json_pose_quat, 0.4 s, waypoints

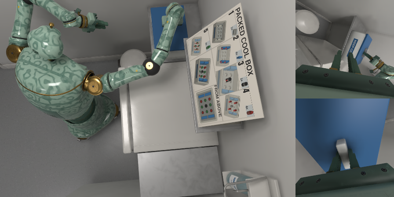R 621 -483 158, 19 9 -98, -45 89 -1, 22. L 465 -136 195, 49 -57 -66, 42 -51 75, 20. Base. Camera -50 -613 1277, 19 8 -98, 38 -93 0
{"right": {"position": [0.621, -0.483, 0.158], "rotation": [0.104, -0.233, 0.967, 0.022], "gripper": 0.022}, "left": {"position": [0.465, -0.136, 0.195], "rotation": [0.388, 0.855, 0.311, 0.144], "gripper": 0.020}, "base": [0.000, 0.000, 0.000]}

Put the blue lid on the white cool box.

{"right": {"position": [0.621, -0.482, 0.160], "rotation": [0.103, -0.234, 0.967, 0.021], "gripper": 0.000}, "left": {"position": [0.465, -0.135, 0.195]}, "base": [0.000, 0.000, 0.001]}
